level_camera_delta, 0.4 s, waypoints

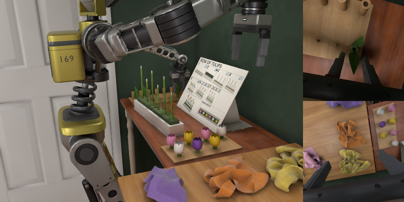R 265 154 837, -8 100 -3, -29 0 96, 110. L 141 483 1697, -7 97 23, 96 0 29, 40. Base. Camera 546, -1 31 95, 100 4 0

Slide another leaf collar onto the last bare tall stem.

R500500500 L500495500500500500460 B500500500
